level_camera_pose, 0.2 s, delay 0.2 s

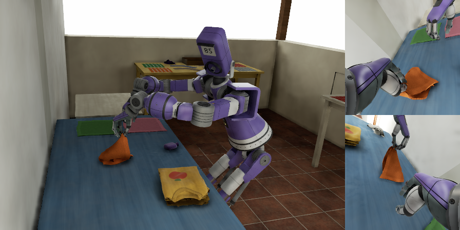R -208 620 1666, 0 100 0, -55 0 -84, 30, tips 15 25 124, 21 69 126, 4 69 125, -12 70 122. L -212 590 1395, 1 100 0, 89 -1 -46, 0, tips 15 -43 122, 21 -57 125, 4 -59 125, -12 -54 122. Base. Camera 1560, 1 32 95, 100 -5 0
R448655667500600500445500416030t500500500i500500500m500500500r500500500 L447648599501600500589499454000t500500500i500500500m500500500r500500500 B500500500

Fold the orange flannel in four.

R450656662500600500444500417030 L451649587501600500590499457000t502480490i499514495m500508497
